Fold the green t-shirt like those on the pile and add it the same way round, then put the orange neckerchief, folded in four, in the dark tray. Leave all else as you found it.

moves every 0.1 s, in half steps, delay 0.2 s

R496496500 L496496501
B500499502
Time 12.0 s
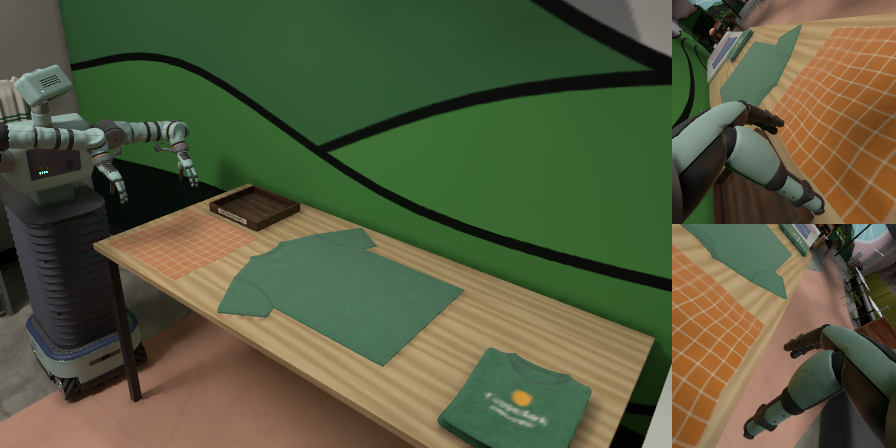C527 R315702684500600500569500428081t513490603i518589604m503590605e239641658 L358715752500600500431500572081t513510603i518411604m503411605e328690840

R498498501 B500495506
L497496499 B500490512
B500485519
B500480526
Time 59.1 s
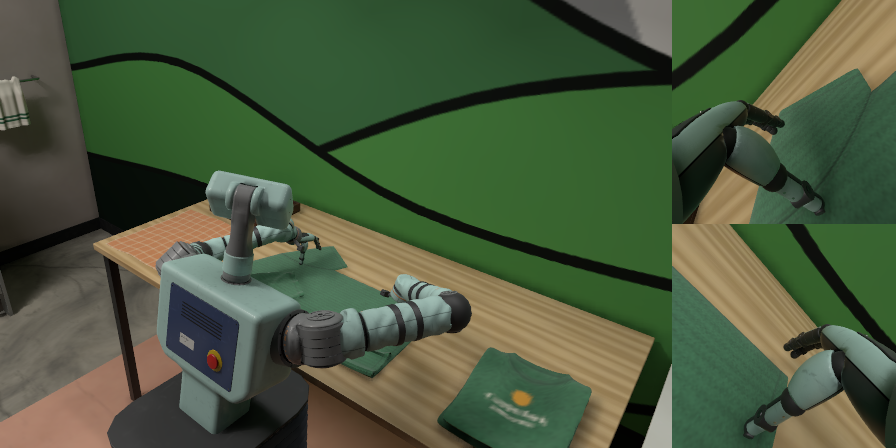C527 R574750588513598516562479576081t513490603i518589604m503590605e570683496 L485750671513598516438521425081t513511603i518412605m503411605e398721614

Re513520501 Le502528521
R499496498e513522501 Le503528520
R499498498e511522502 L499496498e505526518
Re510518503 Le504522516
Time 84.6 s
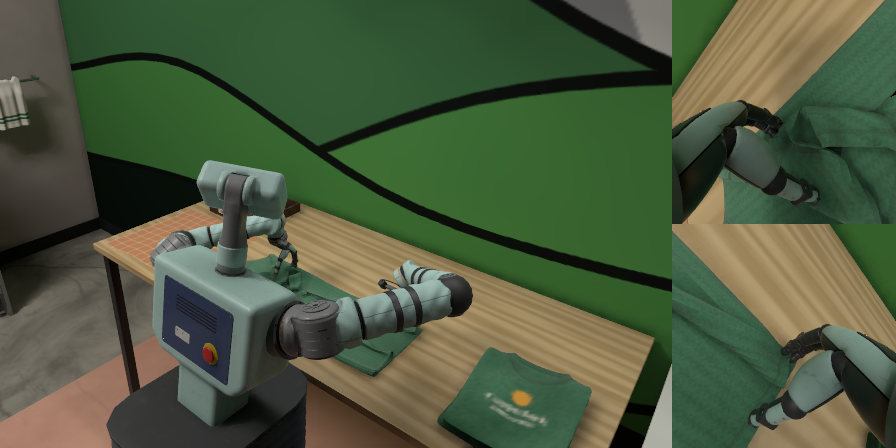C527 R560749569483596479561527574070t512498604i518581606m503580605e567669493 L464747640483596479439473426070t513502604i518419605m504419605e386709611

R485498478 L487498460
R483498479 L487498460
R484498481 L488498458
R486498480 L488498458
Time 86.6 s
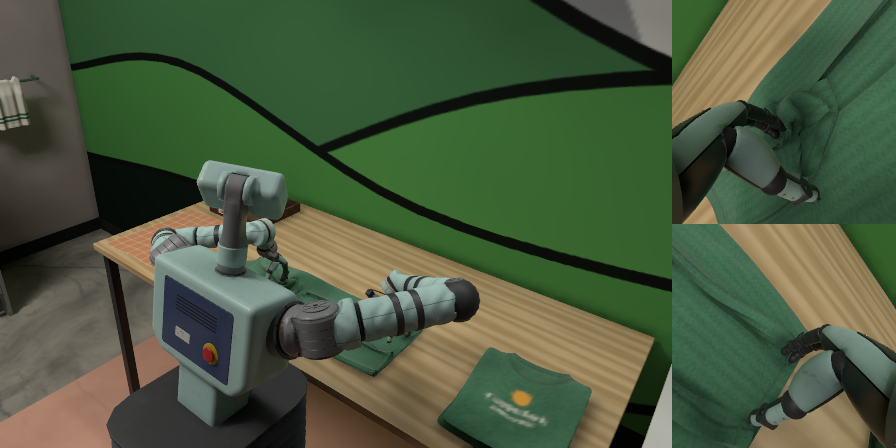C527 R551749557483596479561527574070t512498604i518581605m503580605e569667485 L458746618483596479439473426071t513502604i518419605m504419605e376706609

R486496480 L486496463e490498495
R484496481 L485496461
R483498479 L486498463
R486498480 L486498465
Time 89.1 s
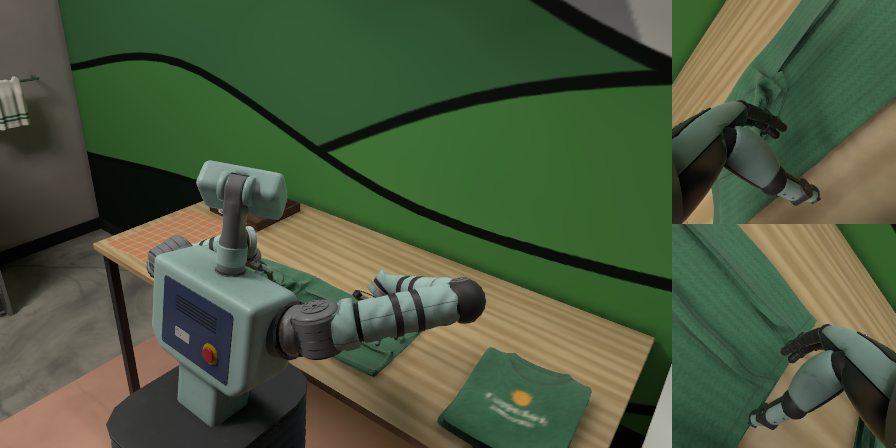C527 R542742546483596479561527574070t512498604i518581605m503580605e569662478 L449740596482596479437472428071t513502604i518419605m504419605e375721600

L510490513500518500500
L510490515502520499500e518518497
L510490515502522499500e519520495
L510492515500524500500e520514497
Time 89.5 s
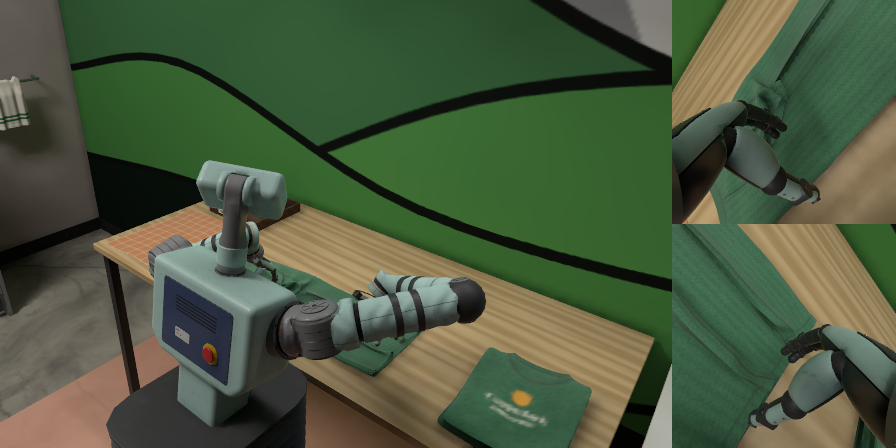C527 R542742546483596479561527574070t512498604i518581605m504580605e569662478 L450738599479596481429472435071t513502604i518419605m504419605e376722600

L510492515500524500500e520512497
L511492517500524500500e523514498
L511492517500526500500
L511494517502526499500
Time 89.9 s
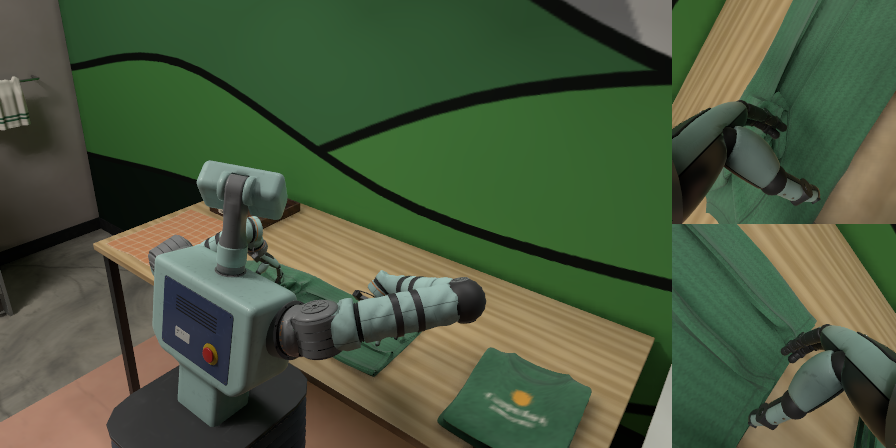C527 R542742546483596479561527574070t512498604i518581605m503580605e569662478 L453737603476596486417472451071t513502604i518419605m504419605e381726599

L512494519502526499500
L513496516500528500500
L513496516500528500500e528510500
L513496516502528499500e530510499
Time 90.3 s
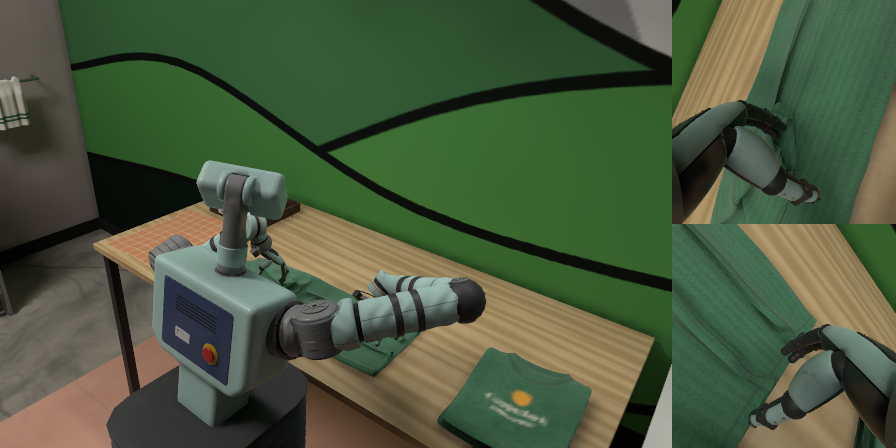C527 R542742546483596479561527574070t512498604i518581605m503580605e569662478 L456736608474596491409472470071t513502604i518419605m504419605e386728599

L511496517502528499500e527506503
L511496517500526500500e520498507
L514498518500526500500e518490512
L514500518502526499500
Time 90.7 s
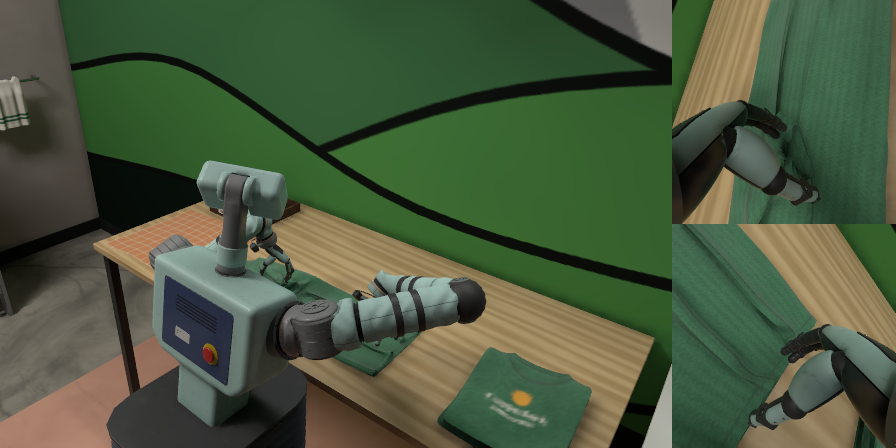C527 R542742546483596479561527574070t512498604i518581605m503580605e569662478 L459736612473596497404472490071t513502604i518419605m504419605e391728600

L514500518502526499500
L513502516500526500500
L512504515500524500500
L510504513502522499500
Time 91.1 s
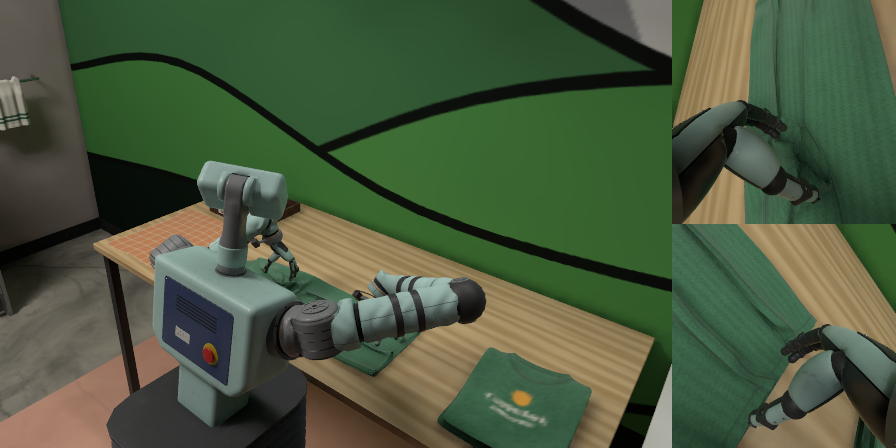C527 R542742546483596479561527574070t512498604i518581605m503580605e569662478 L462737617473596503404472510071t513502604i518419605m504419605e395728602

L505506509502522499500
L504508505500520500500e506494504
L501514502500514500500
L497522499500508500500
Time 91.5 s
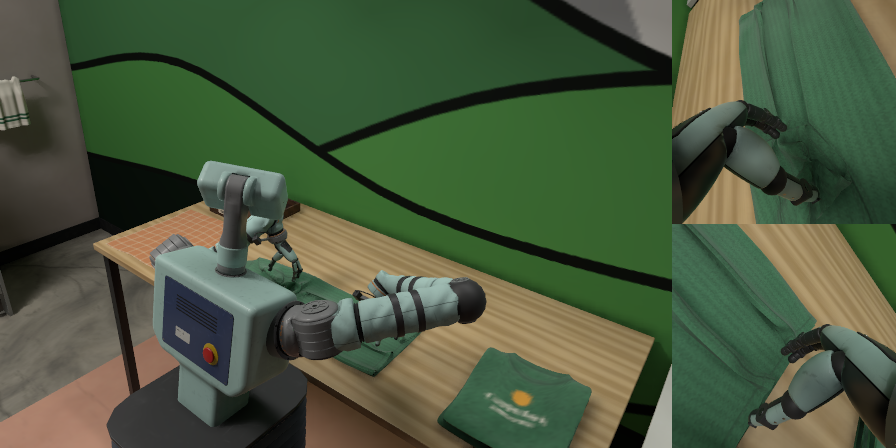C527 R542742546483596479561527574070t512498604i518581605m504580605e569662478 L464739620474596508408472527071t513502604i518419605m504419605e398727602

L497532499
L496536501
L492524501
L488506502
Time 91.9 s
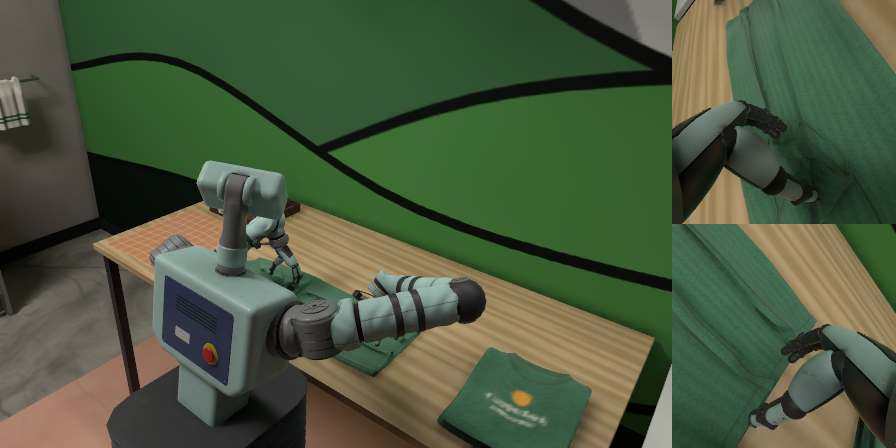C527 R542742546483596479561527574070t512498604i518581605m503580605e569662478 L464744620474596509409472532071t513502604i518419605m504419605e398730600

L484498502
L482496503e494504496
L481496505
L479498506
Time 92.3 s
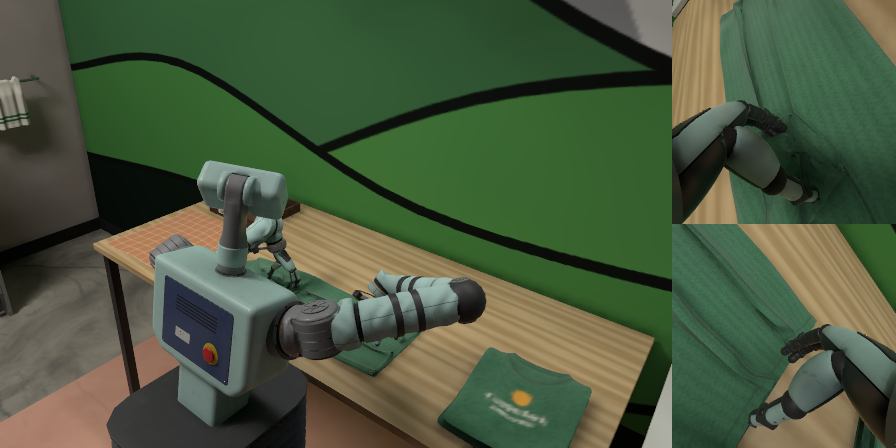C527 R542742546483596479561527574070t512498604i518581605m503580605e569662478 L462748621474596509409472532071t513502604i518419605m504419605e396732597

L474496506
L474496506
L476498505
L475498508
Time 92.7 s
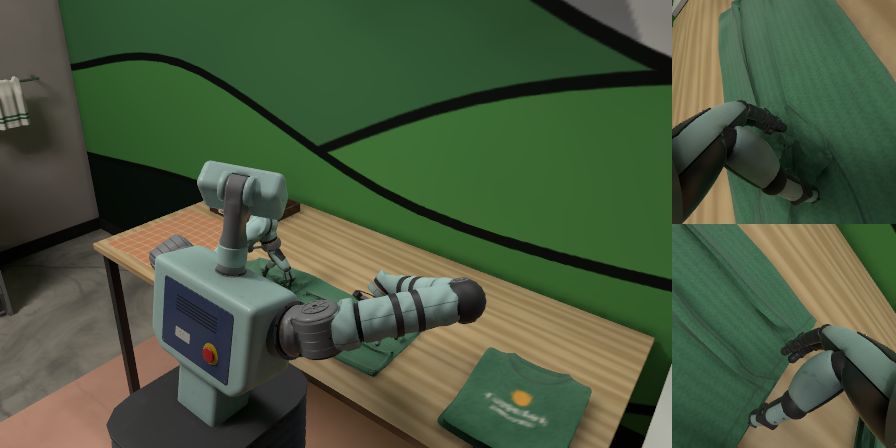C527 R542742546483596479561527574070t512498604i518581605m503580605e569662478 L457747623474596509409473532071t513502604i518419605m504419605e392732597

L477498507
L478498504
L478496504e492502495
L481496505
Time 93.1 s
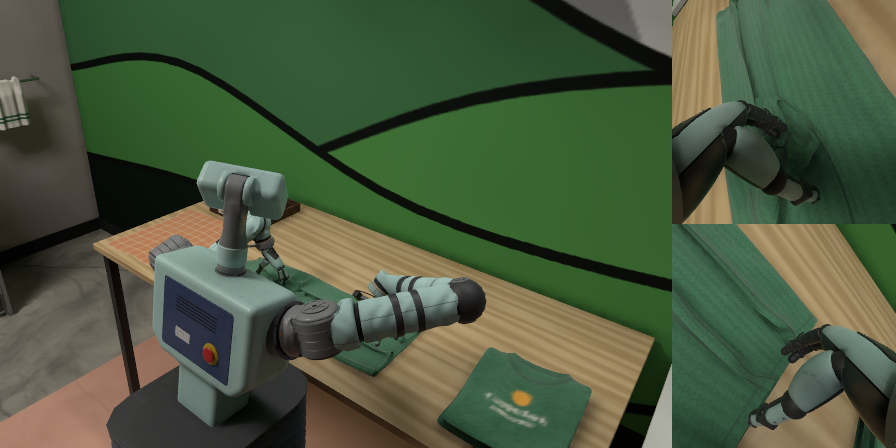C527 R542742546483596479561527574070t512498604i518581605m504580605e569662478 L452748625474596509409472532071t513502604i518419605m504419605e388732596

L482498505
L486498501
L491498499
L497496499
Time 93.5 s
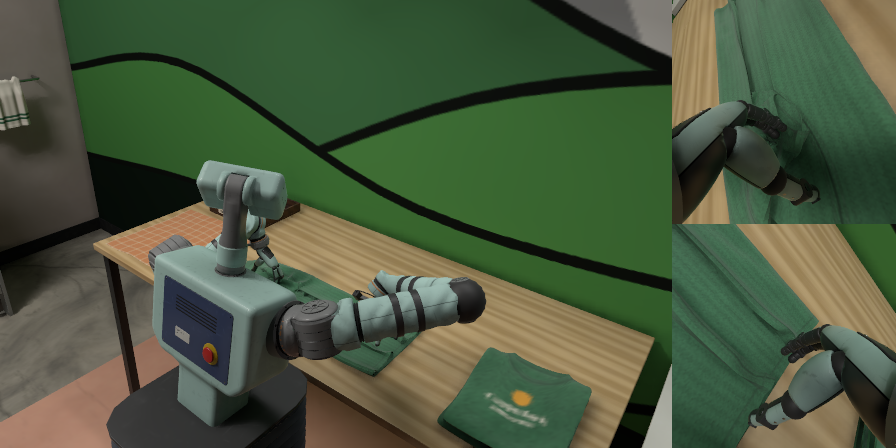C527 R542742546483596479561527574070t512498604i518581605m503580605e569662478 L448748626474596509409472531071t513502604i518419605m504419605e386732595

hold
hold
hold
L493498498
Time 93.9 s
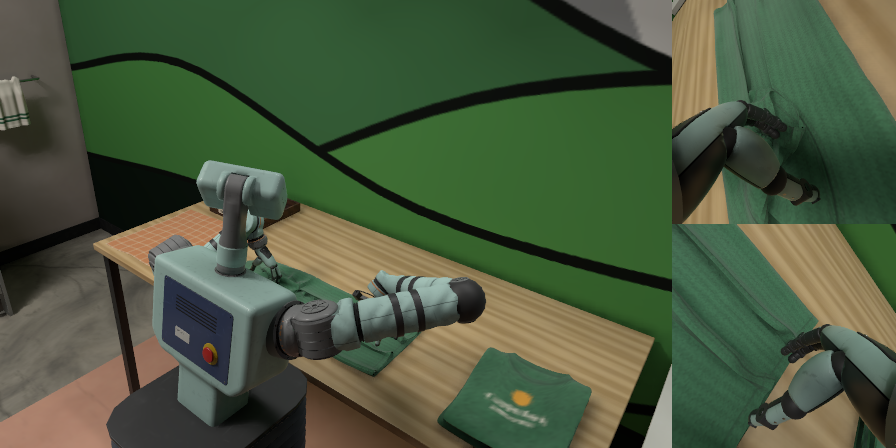C527 R542742546483596479561527574070t512498604i518581605m503580605e569662478 L447748626474596509409472532071t513502604i518419605m504419605e385732595

L485498499
L481496501
L477496500
L474496499
L474496499
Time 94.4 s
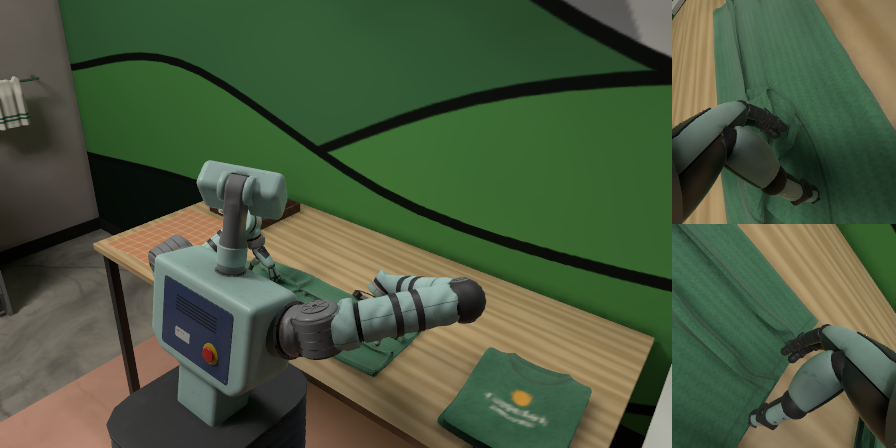C527 R542742546483596479561527574070t512498604i518581605m503580605e569662478 L444748627474596509409472532071t513502604i518419605m504419605e382731595

L470496499
L466496496e481502490
L464498495
L466496494
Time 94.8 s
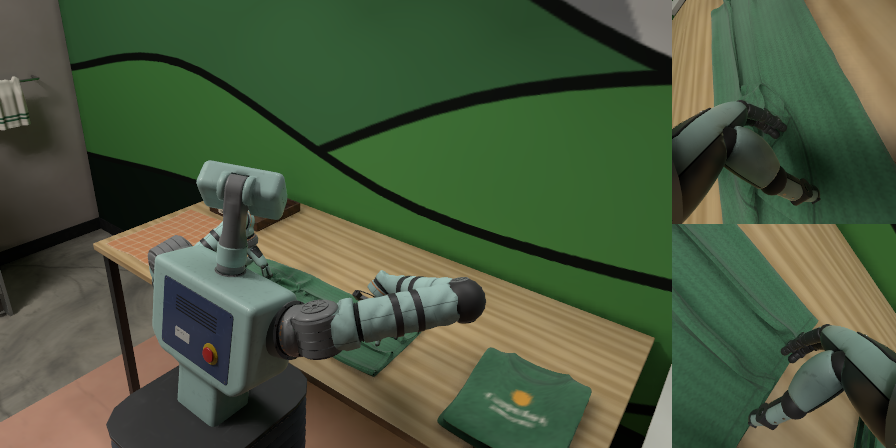C527 R542742546483596479561527574070t512498604i518581605m503580605e569662478 L438747627474596509409473531071t513502604i518419605m504419605e378731594

L473496496
L479496495
L487488499
L493482498
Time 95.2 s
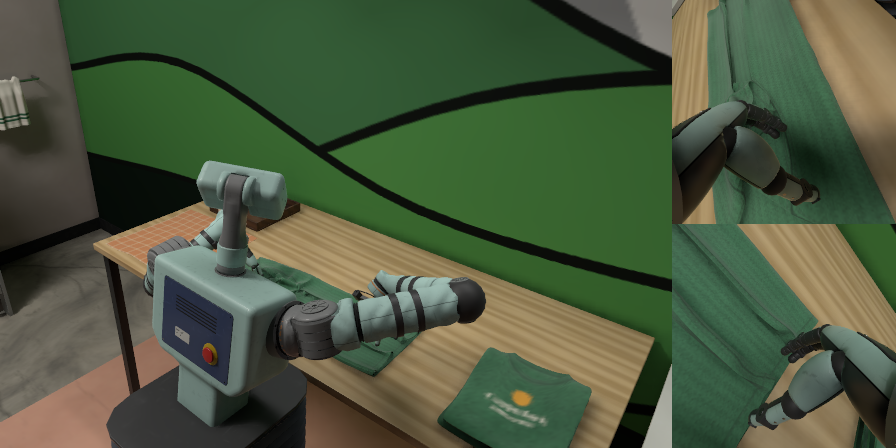C527 R542742546483596479561527574070t512498604i518581605m503580605e569662478 L431747626474596509409473531071t513502604i518419605m504419605e373731591

L496476500
L496472500
L497468499
L497468499e498480516
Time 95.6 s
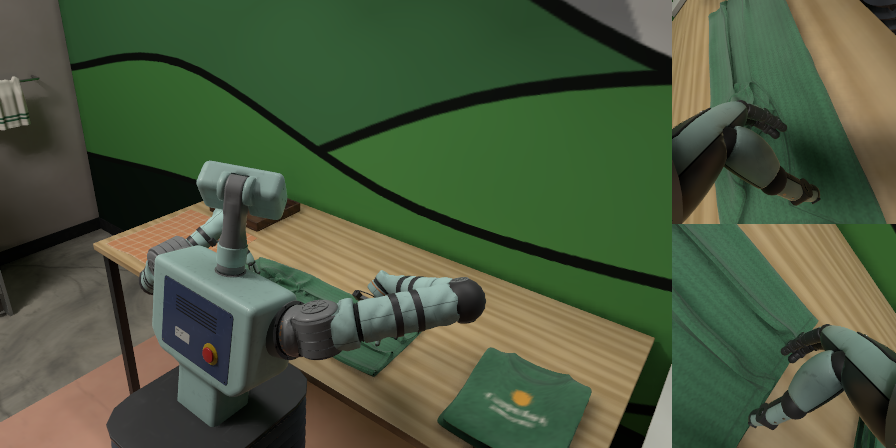C527 R542742546483596479561527574070t512498604i518581605m503580605e569662478 L429743626474596509409472531071t513502604i518419605m504419605e369726593

L499470498e499484513
L499472498e499482513
L499482498
hold
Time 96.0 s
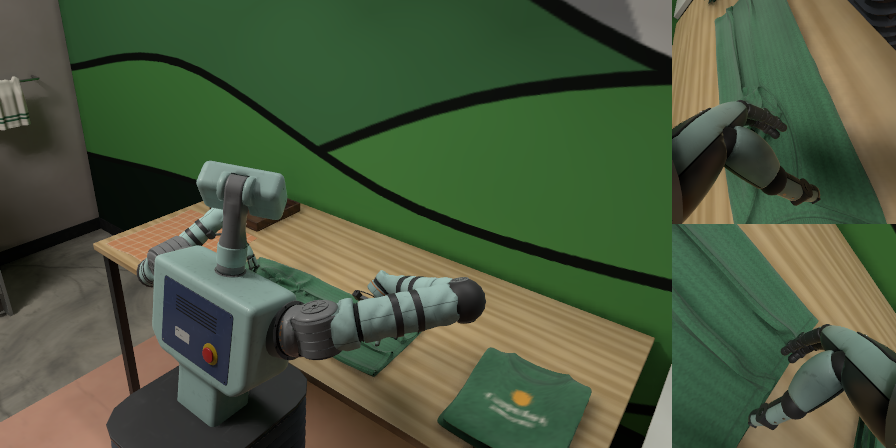C527 R542742546483596479561527574070t512498604i518581605m503580605e569662478 L429737626474596509409472531071t513502604i518419605m504419605e368722596

hold
hold
Le481472507
Le460440513
Le456426515
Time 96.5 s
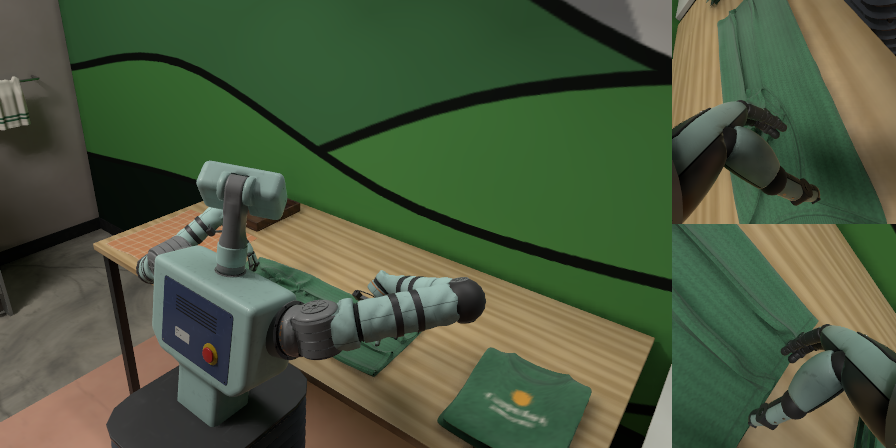C527 R542742546483596479561527574070t512498604i518581605m503580605e569662478 L429736626474596509409472531071t513502604i518419605m504419605e368721596

L499496498502500499500e460418513
L499496498e468410512
Le476406511
Le485406510
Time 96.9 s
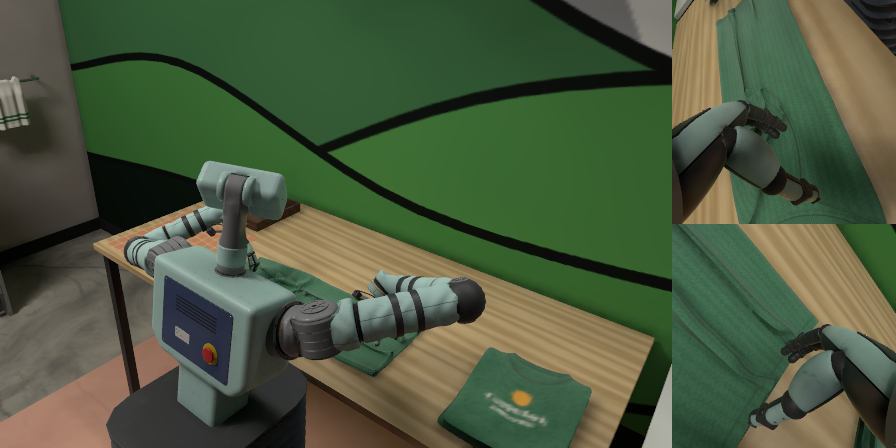C527 R542742546483596479561527574070t512498604i518581605m503580605e569662478 L429736626473596510409471531071t513502604i518419605m504419605e357700600

Le492418507
hold
hold
hold
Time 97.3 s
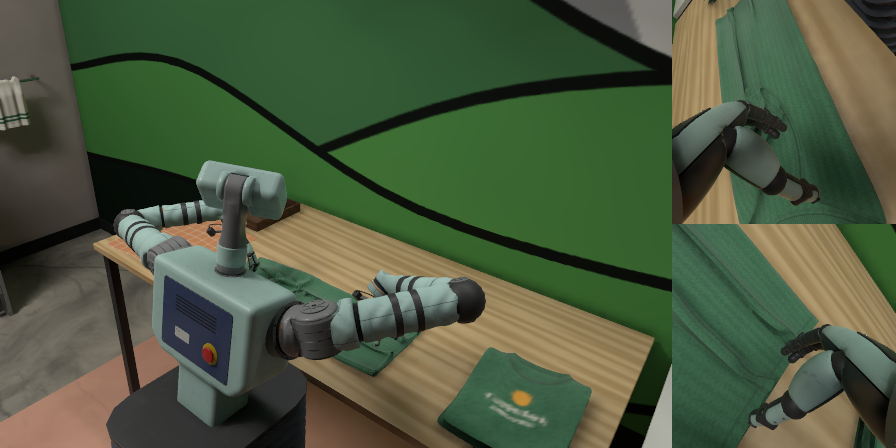C527 R542742546483596479561527574070t512498604i518581605m503580605e569662478 L429736626473596510409471531071t513502604i518419605m504419605e355684601

L511496496499502496500t500496500i500503500m500504500
L523496493498504494500t500491500i500509500m500509500
L531498492497504493500t500488500i500512500m500512500
L535500491496504491500t500489500i500511500m500511500
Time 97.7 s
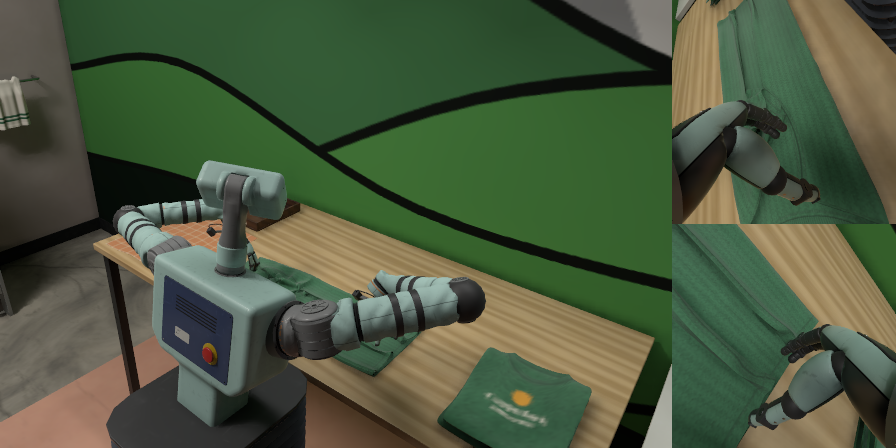C527 R541742546483596479561527574070t512498604i518581605m503580605e569662478 L430736626475596509409473532069t513502604i518420605m504420605e355685601

L536498493496504489500t500490500i500505500m500503500
L536498493496506489500t499500500i500501500m500501500
L537502490496506489500t500499500i500502500m500501500
L536504488495506487500t501486498i500512499m500507499
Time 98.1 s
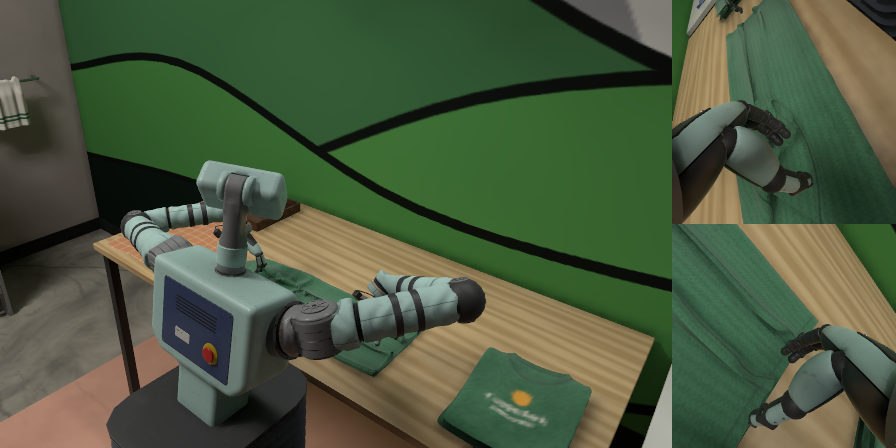C527 R542742546483596479561527574070t512498604i518581605m504580605e569662478 L438736625481598507409480536044t513489605i518433605m504432605e359690604

L533504491495506487500t500499500i500502500m500502500
L529504493495506487500t500502500m500501500
L527506492497506486500i500495500
L523508493497506486500
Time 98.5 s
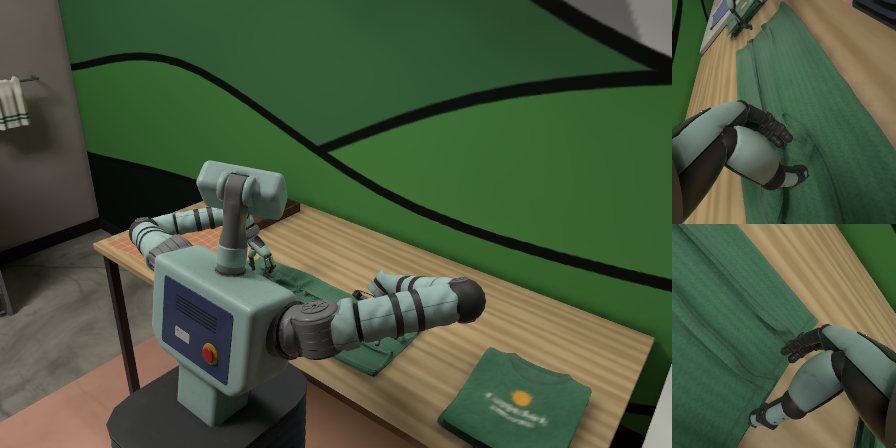C527 R542742546483596479561527574070t512498604i518581605m504580605e569662478 L446738623490599503409490541031t513481604i518439605m504436605e363697605

L519510493496504489500t500501500
L517516493496504491500
L513526495
L509532495
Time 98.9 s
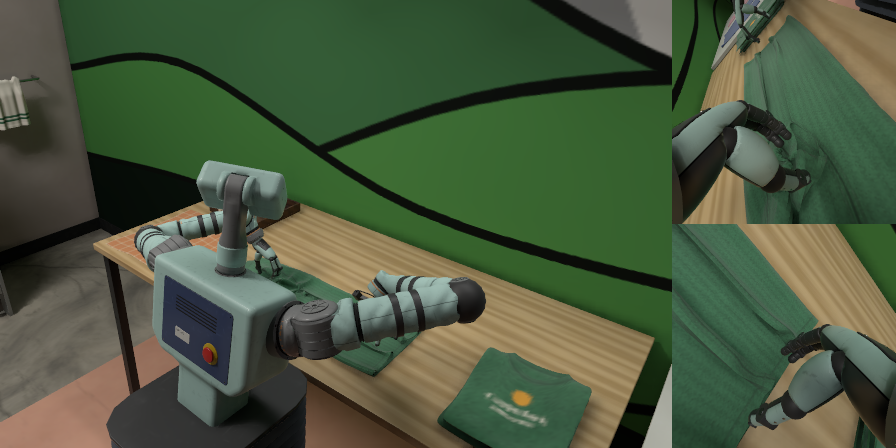C527 R542742546483596479561527574070t512498604i518581605m503580605e569662478 L452741622501600500411501545040t513487604i518435605m504435605e367704605

L505532496
L501530497
L499524498
L499518498
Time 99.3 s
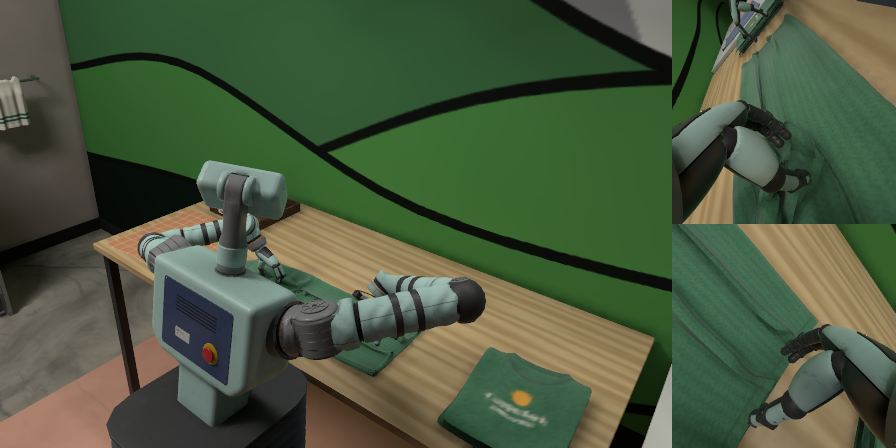C527 R542742546483596479561527574070t512498604i518581605m503580605e569662478 L454748621502600499411502546040t513487604i518435605m504435605e368709603

L499510496
hold
L499496498
hold
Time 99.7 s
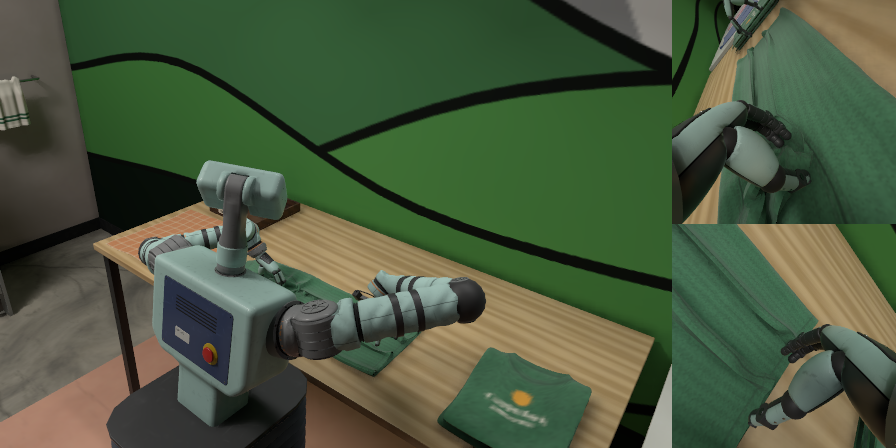C527 R542742546483596479561527574070t512498604i518581605m503580605e569662478 L454752621502600499411502546040t513487604i518435605m504435605e368711603

Lt500497500i500503500m500502500
Lt500495500i500505500m500505500
Lt500495500
Lt500495500i500504500m500505500
Lt500496500i500504500m500505500
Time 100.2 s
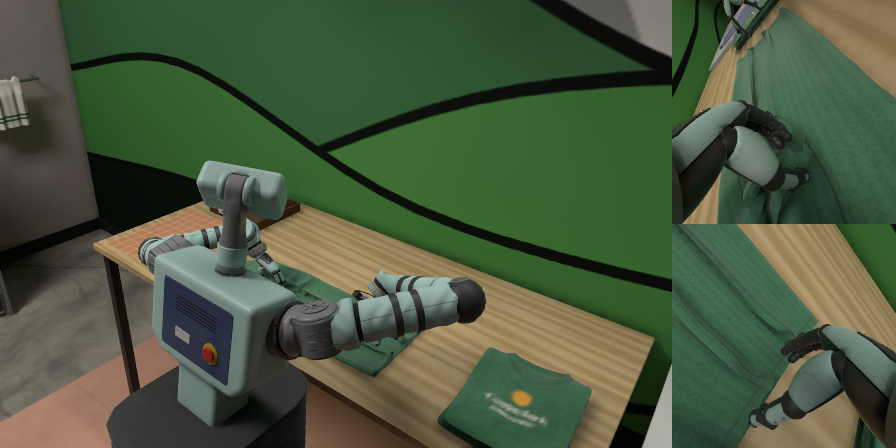C527 R542742546483596479561527574070t512498604i518581605m503580605e569662478 L454752621502600499411502546032t513483604i518439605m504438605e368711603

Lt500496500i500504500m500505500
Lt500496500i500504500m500505500
Lt500496500i500504500m500505500
Lt500496500i500504500m500505500
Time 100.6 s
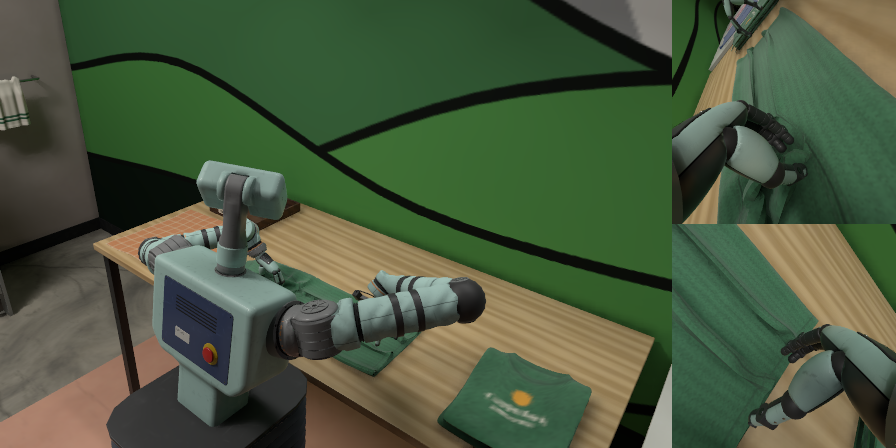C527 R542742546483596479561527574070t512498604i518581605m503580605e569662478 L454752621502600499411502546024t513479605i518443605m504443605e368711603

Lt500496500i500504500m500505500
Lt500496500i500505500m500505500
Lt500495500i500505500m500505500
Lt499495500i500505500m500505500
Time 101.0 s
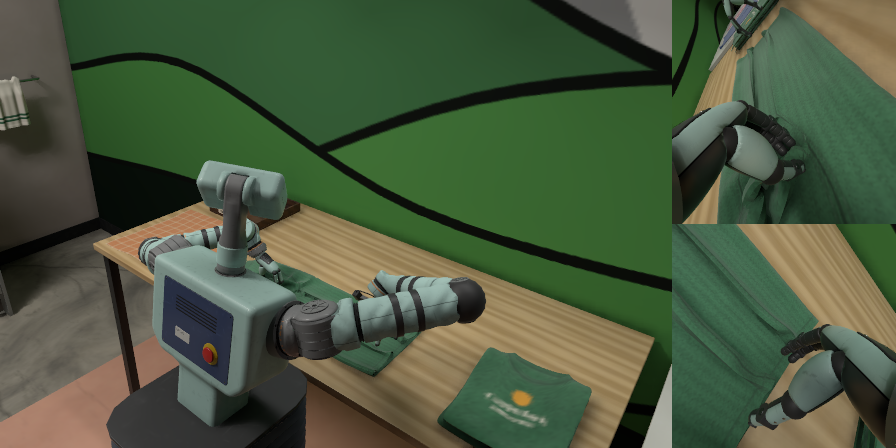C527 R542742546483596479561527574070t512498604i518581605m503580605e569662478 L454752621502600499411502546013t513474605i518448605m504450605e368711603

Lt499495500i500505500m500506500
Lt500495500i500505500m500506500
Lt500494500i500506500m500506500
Lt500493499i500506499m500507499
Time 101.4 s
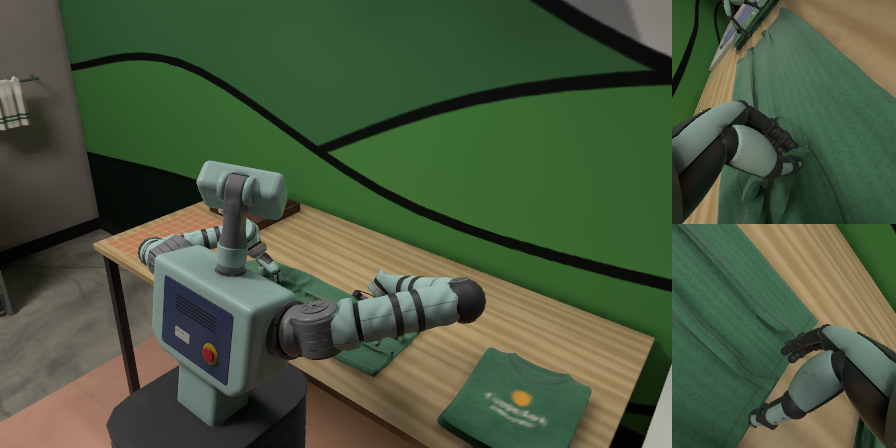C527 R542742546483596479561527574070t512498604i518581605m503580605e569662478 L454752621502600499411502546003t512470605i518454606m504455606e368711603

Lt501492499i500507498
Lt501491497m500504497
Lt502484495i499509497m500506496
Lt502478492i498512495m501509495
Lt503477491i498513494
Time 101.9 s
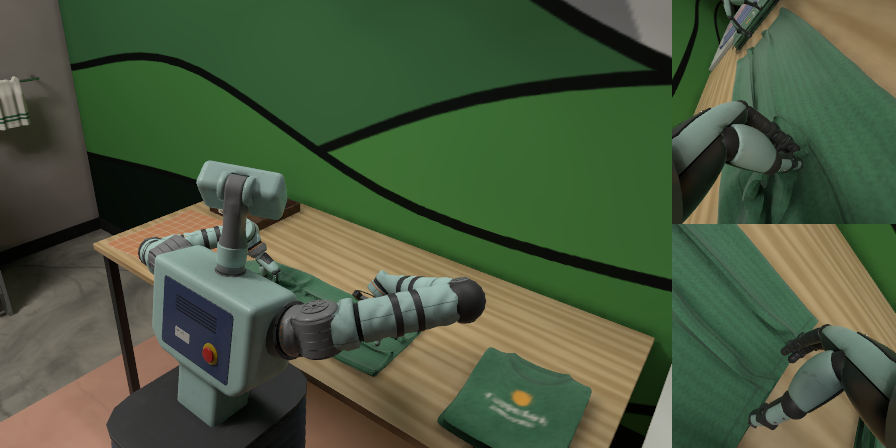C527 R542742546483596479561527574070t512498604i518581605m504580605e569662478 L454752621502600499411502546000t512470606i518457606m503457607e368711603

hold
hold
L499490496
L495482493
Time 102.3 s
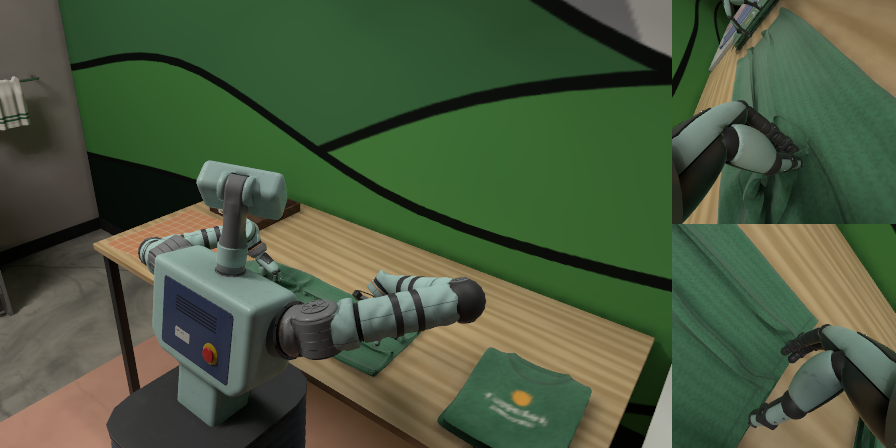C527 R542742546483596479561527574070t512498604i518581605m503580605e569662478 L454752621502600499411502546000t512470606i516458605m506457607e368711603

L493476492
L493474492
L492470490
L490468491
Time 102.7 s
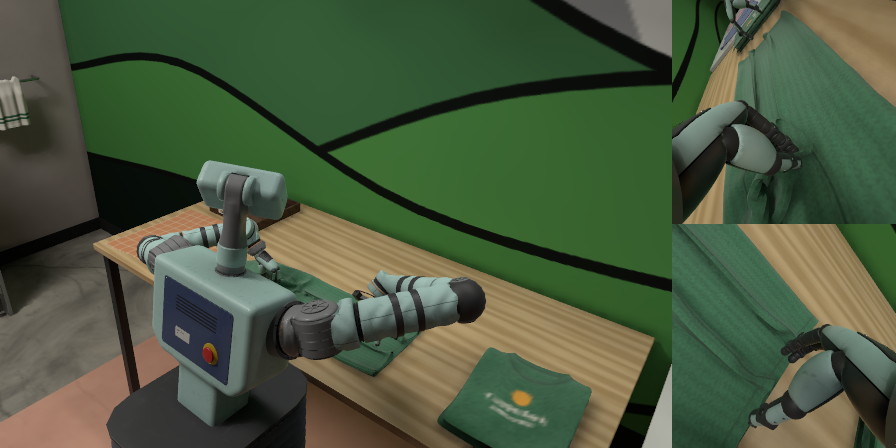C527 R542742546483596479561527574070t512498604i518581605m503580605e569662478 L453749620502600500411502546000t512469606i516458605m506457607e367708603

L491468493
L493468492
L493470492
L493472492
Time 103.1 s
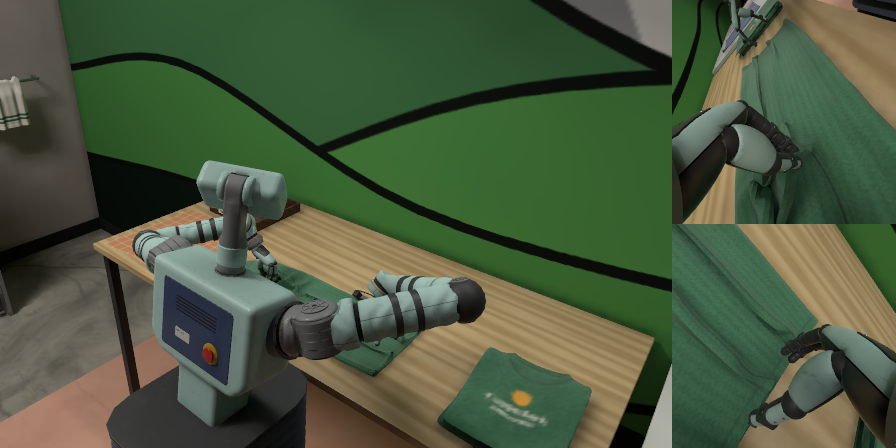C527 R542742546483596479561527574070t512498604i518581605m503580605e569662478 L451742619502600500411502546000t512469606i516458605m506457607e364703603

L493476492
L493480494
L497486497
hold
